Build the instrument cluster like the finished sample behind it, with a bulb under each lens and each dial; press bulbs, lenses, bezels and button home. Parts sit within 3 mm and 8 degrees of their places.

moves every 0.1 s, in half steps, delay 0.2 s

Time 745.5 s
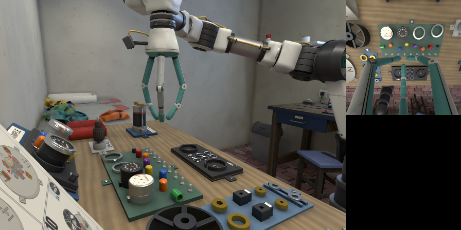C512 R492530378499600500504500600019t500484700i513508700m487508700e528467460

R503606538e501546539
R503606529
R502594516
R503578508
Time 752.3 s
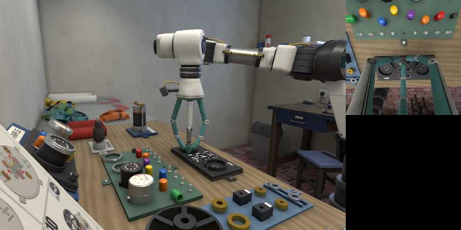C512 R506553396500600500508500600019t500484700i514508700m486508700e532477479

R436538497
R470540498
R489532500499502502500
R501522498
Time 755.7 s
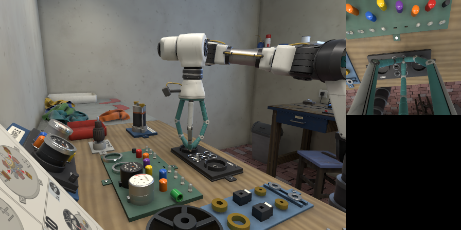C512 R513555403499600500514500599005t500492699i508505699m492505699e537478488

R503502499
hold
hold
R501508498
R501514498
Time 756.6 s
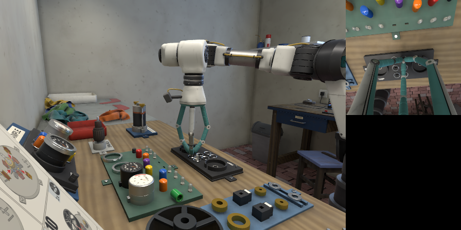C512 R514560403500600500514500599005t500492699i508505699m492505699e536480488

hold
R503500499
hold
hold
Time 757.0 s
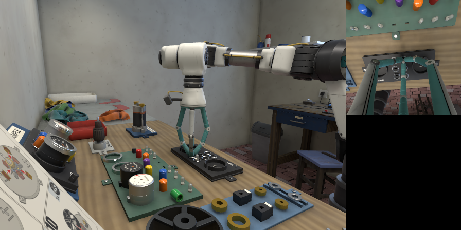C512 R514561403500600500514500599005t500492699i508505699m492505699e536480488

Rt500505498i493496497m507496497
Rt500499500i500500501m501500500
Ri501501500m499500500
Rt500499500i501501500m499501500
Rt500498500i501501499m498501500
Rt500497500i502501500m498501500
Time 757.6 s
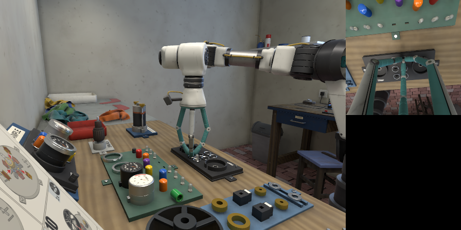C512 R514561403500600500514500599009t500490700i509506700m490506699e536480488

Rt500494500i504502500m496502500
Rt500496500
Rm498501500
hold
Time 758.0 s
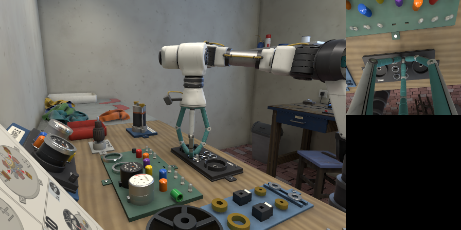C512 R514561403500600500514500599018t500484700i513507700m487508699e536480488

R503492499
R503482499
R499470493
R492460483500498500500
R476460459500494500500
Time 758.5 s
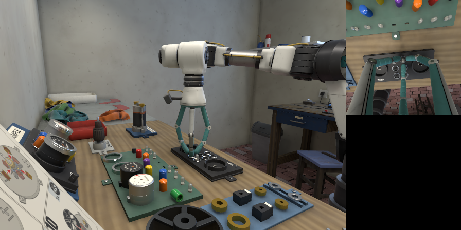C512 R514559403500600500514500599019t500484700i513508700m486508699e537479488

R456470431500490500500
R440488407500488500500e461492407
R431504397500488500500e460498394
R439520409499490502500
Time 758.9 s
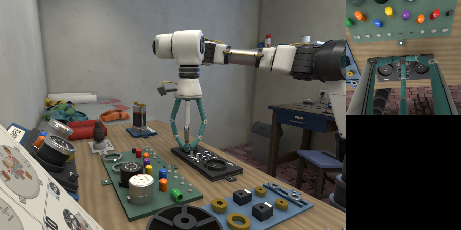C512 R507554393500600500509500600019t500484700i513508700m486508699e532477478

R455534433499492502500
R475542461
R490536483
R499526493
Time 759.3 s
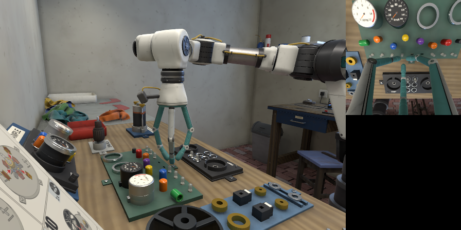C512 R498559381501600500504500600019t500484700i513508700m486508699e527479464

R503516499
R502510501
R502504501
hold
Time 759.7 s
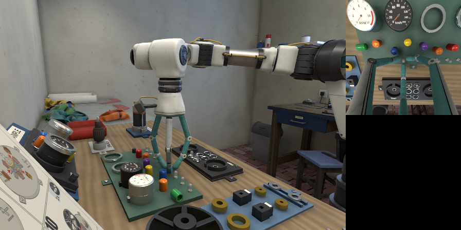C512 R497563380500600500504500600019t500484700i513508700m486508699e527481463

hold
Rt500503500i497499500m502498500
Rt500505500i495497500m504497500
Rt500505500
Rt500505500i496497500m504498500
Rt500505500i495497500m504498500
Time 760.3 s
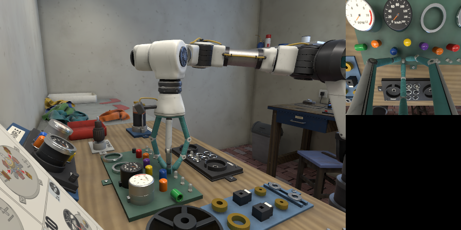C512 R497563380500600500504500600012t500488700i510506700m489506699e527481463

Rt500501500i499499500m505498500
Rt500504498i496497498m504498498
Rt500508496i490494495m509495495
Rt500511496i486493494m511493495
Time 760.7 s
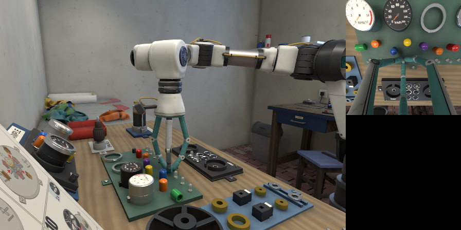C512 R497563380500600500504500600007t500490700i509505700m492505700e527481463

Rt500508497i489494495m509494496
hold
R503490499t500507498
R503480499
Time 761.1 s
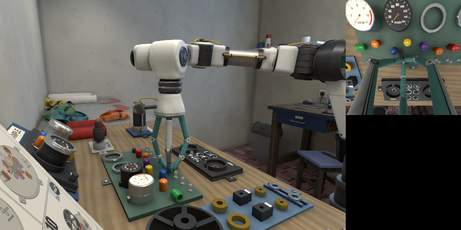C512 R497563380500600500504500600006t500492699i508505699m491505699e527481463

R503466499
R508454501
R526448515
R550450535
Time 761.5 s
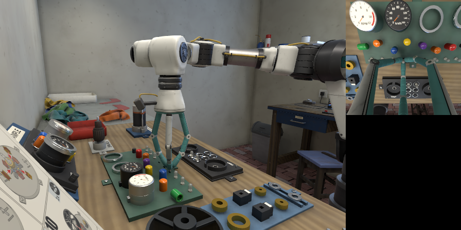C512 R497558380500600500504500600006t500491699i508505699m491505699e527479464

R575466554
R586482563e527486579
R593498568e530494578
R592506565t500509497i489492496m511494496
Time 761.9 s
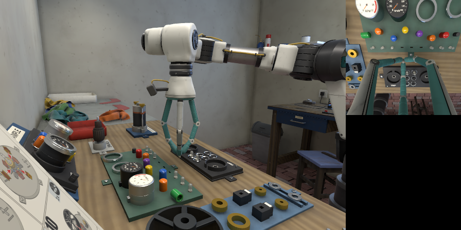C512 R507552388499600500504500600006t500491699i508505699m491505699e530476474

R580512556i489492495m512494495
R564518545
R540520528i488492495
R524518515
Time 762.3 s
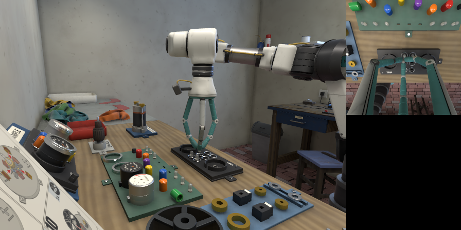C512 R521554398499600499504501600005t500491699i508505699m492505699e535476485

R513514505
R506510501
R503506499
hold
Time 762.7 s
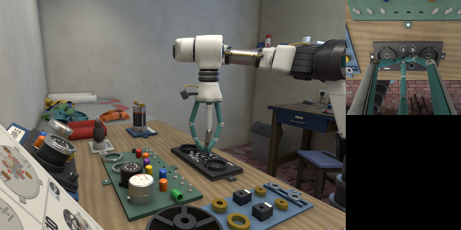C512 R524557400500600500504500600005t500491699i508504699m492505699e536478487

hold
hold
R503506499
R503514499
R503518499
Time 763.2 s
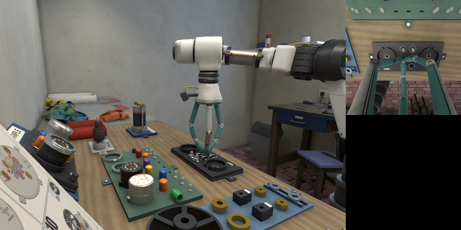C512 R524558400500600500504500600005t500491699i508504699m492505699e536478487

R501516498
R501510498
R503506499
hold
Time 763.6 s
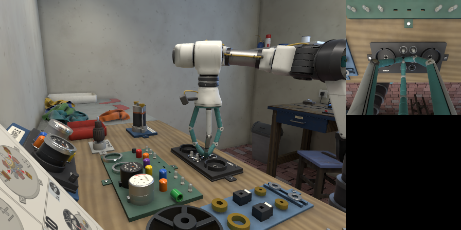C512 R524561400500600500504500600005t500491699i508504699m492505699e536479487

hold
hold
Rt500507498i490495496m508495497
Rt500502499i497498499m503498499
Rt500499500i501500500m499500500
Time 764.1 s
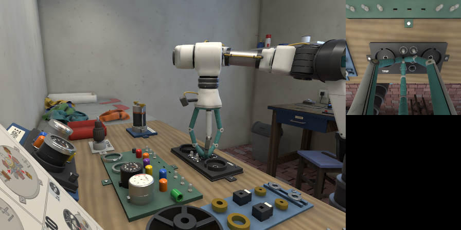C512 R524561400500600500504500600005t500491699i508504699m492505699e536480487

Rt500499500i501500500m499501500
Rt500498500i502501500m498501500
Rt500498500i502501500m498501500
Rt500495500i504503500m496502500
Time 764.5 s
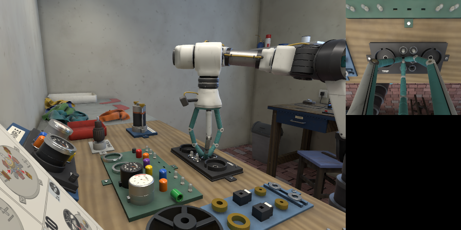C512 R524561400500600500504500600009t500490700i510505700m490505699e536480487

Rm497502500
hold
hold
R501496498
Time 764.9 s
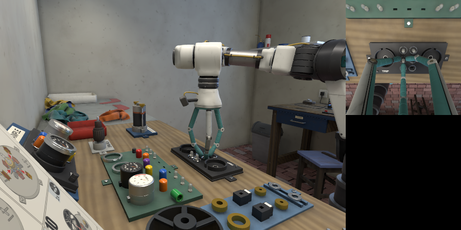C512 R524561400500600500504500600018t500484700i514508700m487508699e536480487

R501488498
R501476498
R490464498
R474460500
R438466502
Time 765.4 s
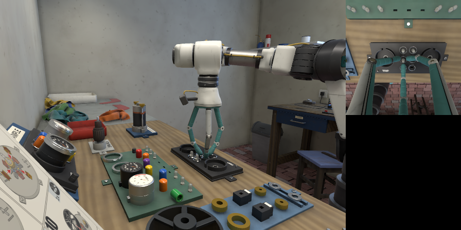C512 R524559400500600500504500600019t500484700i514508700m487508699e536479487

R406476506e497492492
R384488507
R377498508
R377508508
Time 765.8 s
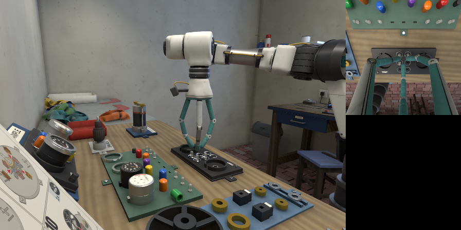C512 R515554400500600500504500600019t500484700i514508700m487508699e536477487

R381516508
R406528506
R438536504
R469536502
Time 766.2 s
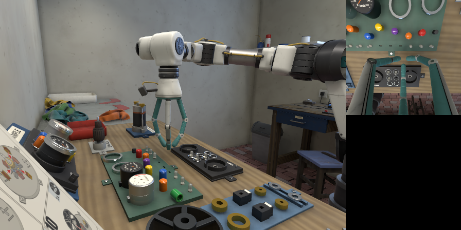C512 R491555403501600500504500600019t500484700i514508700m487508699e532479480

R489530500
R498520499
R503512499
hold
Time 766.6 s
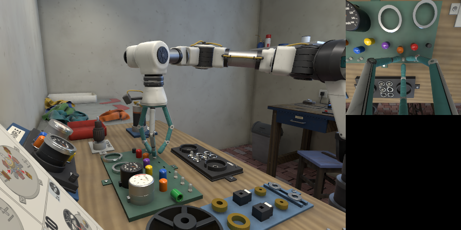C512 R485561403501600500504500600019t500484700i514508700m487508699e532482479

R505502498
hold
hold
R503498499
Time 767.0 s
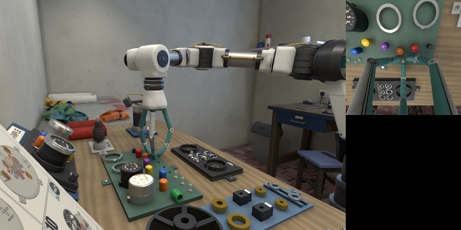C512 R485563403500600500504500600019t500484700i514508700m487508699e532482479

Rt500503500i497498500m502499500
Rt500505500i495497500m504498500
Rt500505500
Rt500505500i495497500m504498500
Rt500505500i495497500m504498500
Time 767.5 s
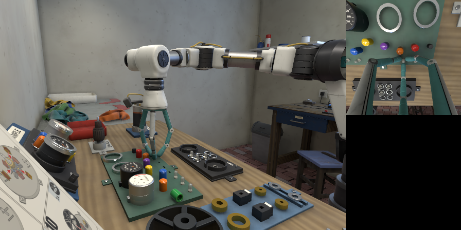C512 R485563403500600500504500600010t500489700i510506700m490506699e532482479

Rt500501500i499499499m504497500
Rt500503499i496497498m502498499
Rt500507497i490494496m507495497
Rt500509496i488493495m509495495
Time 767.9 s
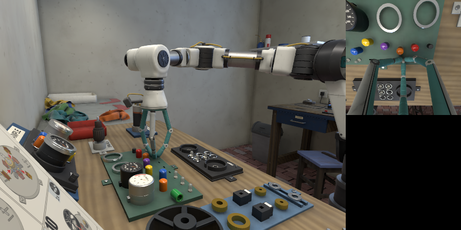C512 R485563403500600500504500600008t500490700i509505700m491505700e532482479

hold
Rt500508497
R503490499
R503480499
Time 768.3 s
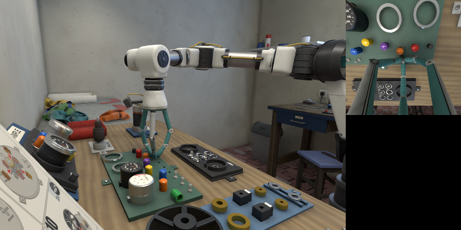C512 R485563403500600500504500600006t500491699i508505700m492505699e532482479

R504466500
R515458500
R544458504e512476523
R577462507
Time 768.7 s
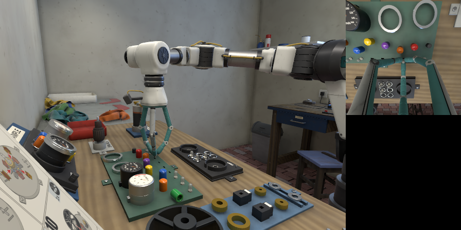C512 R485560403500600500504500600006t500491699i507505700m492505699e532482479

R602474511
R613482511
R615492512
R613498511
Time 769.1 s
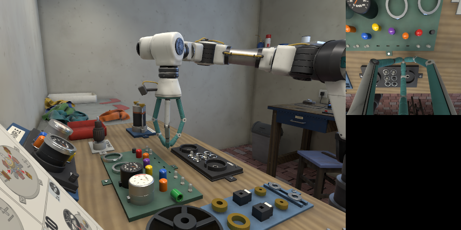C512 R500554405499600500504500600006t500491699i507505700m492505699e536477486

R598506509t500509497i489492495m511494496
R577510507t500507498i490493496m510495497
R551514502
R530516500
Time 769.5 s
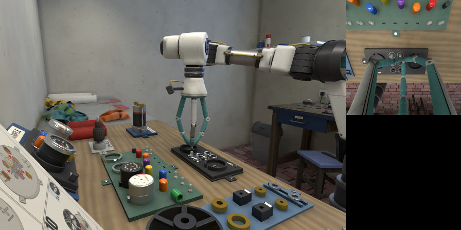C512 R517554406499600500504500600005t500491699i508505700m492505699e539478492

R515514500
R507510499
R503504499
hold
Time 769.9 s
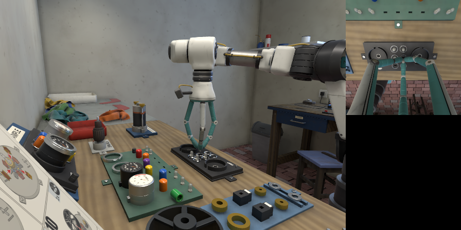C512 R521557407500600500504500600006t500491699i508505700m492505699e539479493

hold
hold
R503506499e502496501
R503514499e501502503
R503518499e501504503
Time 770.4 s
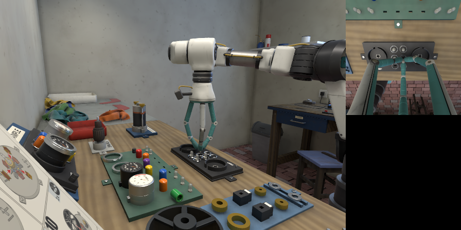C512 R521557407500600500504500600006t500491699i508505700m492505699e539479493

R503516499
R501510498
R503506499
hold
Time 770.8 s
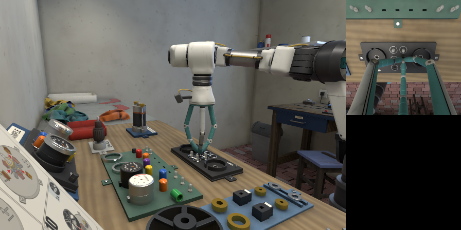C512 R521560407500600500504500600006t500491699i508505700m492505699e539480493

hold
hold
Rt500506498i493494497m507496497
Rt500502499i498498499m502499499
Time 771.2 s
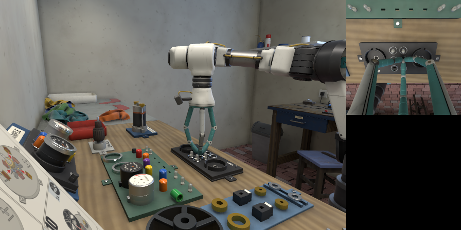C512 R521561407500600500504500600006t500491699i508505700m492505699e539480493

Rt500499500i500501500m499500500
Rt500499500i501501500m499501500
Rt500498500i501501500m498501500
Rt500498500i502501500m498501500
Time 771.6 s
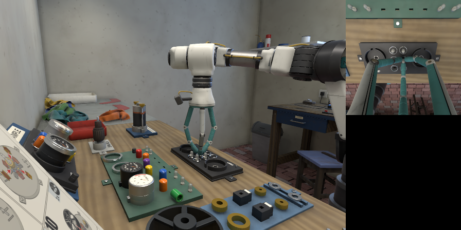C512 R521561407500600500504500600009t500489699i509506700m490505699e539480493

Rt500495500i505502500m496502500
hold
hold
hold
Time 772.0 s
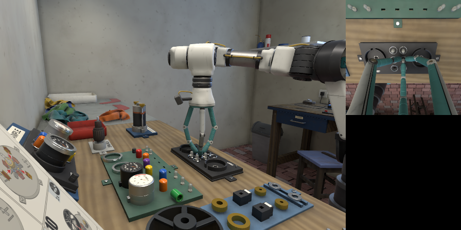C512 R521561407500600500504500600017t500485699i513508700m487507699e539480493

R503496499
R503488499
R502476496
R497464488
R488458471
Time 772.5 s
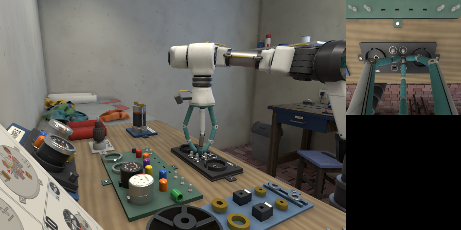C512 R521560407500600500504500600019t500484699i514508700m486508699e539479493

R471466440
R454478413
R445490394
R441498388
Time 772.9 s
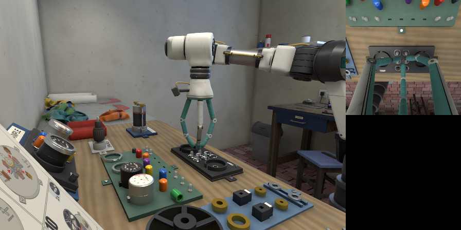C512 R516554399500600500504500600019t500484699i514508700m486508699e535477485

R442506386e463498388
R444514391
R456528414
R472538443
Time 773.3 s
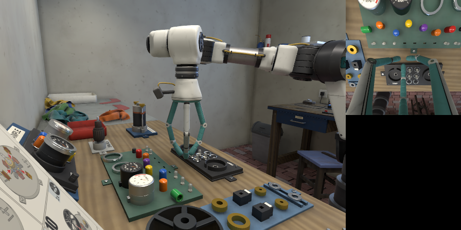C512 R505555380501600500504500600019t500484699i514508700m486508699e528476465

R486538472
R496530490
R501520498
R503512499
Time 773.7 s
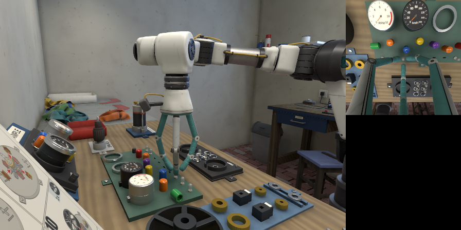C512 R501561372501600500504500600019t500484699i514508700m486508699e526480457

R503506499
hold
hold
hold
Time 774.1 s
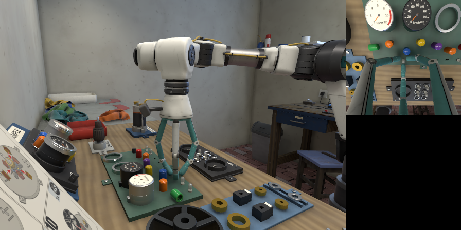C512 R501563372500600500504500600019t500484699i514508700m486508699e526480457

Rt500502500i496498499m502499500
Rt500505500i494497499m504498500
hold
Rt500505500i496498500m504497500
Rt500505500i496498500m504497500
Rt500501500m504497500
